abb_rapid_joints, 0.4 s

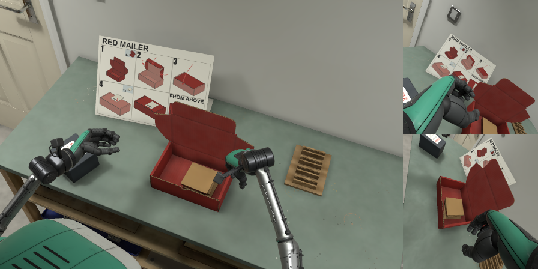R joints 83 43 -57 89 76 -81 -10, 588 -168 200, 1 -17 -99, 67 73 -12, 30, tips 15 24 125, 21 69 126, 4 69 125, -13 70 122, -28 71 110. L joints 9 41 5 126 47 -46 82, 548 212 222, 48 -82 -31, -86 -51 1, 28, tips 15 -26 124, 21 -68 125, 4 -69 125, -12 -70 122, -27 -72 109. Torso joints 236. Base. Camera -111 -311 1280, 59 22 -78, 38 -93 3
T_ROB_R: MoveAbsJ [82.7,42.6,-57.2,89.1,75.6,-81.1,-9.6], vmax, fine, tool0;
T_ROB_R: g_MoveTo 30.2;
T_ROB_R: Set_thumb [14.9,24.3,124.6];
T_ROB_R: Set_index [20.6,69.4,125.7];
T_ROB_R: Set_middle [4.1,69.5,125.5];
T_ROB_R: Set_ring [-12.7,69.9,121.5];
T_ROB_R: Set_little [-27.7,71.1,109.6];
T_ROB_L: MoveAbsJ [9.5,41.3,5.0,126.1,47.2,-45.7,81.9], vmax, fine, tool0;
T_ROB_L: g_MoveTo 28.0;
T_ROB_L: Set_thumb [15.4,-25.6,124.1];
T_ROB_L: Set_index [20.9,-68.0,125.4];
T_ROB_L: Set_middle [4.1,-69.3,125.2];
T_ROB_L: Set_ring [-12.4,-70.0,121.6];
T_ROB_L: Set_little [-27.2,-72.3,109.0];
Set_torso [236.4];
Set_base [0.0,0.0,0.0];

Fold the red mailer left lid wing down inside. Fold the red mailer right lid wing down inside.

T_ROB_R: MoveAbsJ [83.8,39.5,-55.4,80.7,76.5,-79.5,-6.7], vmax, fine, tool0;
T_ROB_R: g_MoveTo 30.3;
T_ROB_R: Set_thumb [15.0,24.0,124.6];
T_ROB_R: Set_index [20.6,69.5,125.7];
T_ROB_R: Set_middle [4.1,69.8,125.5];
T_ROB_R: Set_ring [-12.7,70.0,121.5];
T_ROB_R: Set_little [-27.7,71.2,109.7];
T_ROB_L: MoveAbsJ [21.7,45.8,-3.6,117.9,53.8,-48.1,75.1], vmax, fine, tool0;
T_ROB_L: g_MoveTo 30.3;
T_ROB_L: Set_thumb [15.2,-23.5,124.5];
T_ROB_L: Set_index [20.9,-68.7,125.6];
T_ROB_L: Set_middle [4.1,-69.3,125.4];
T_ROB_L: Set_ring [-12.5,-70.2,121.7];
T_ROB_L: Set_little [-27.2,-72.2,109.0];
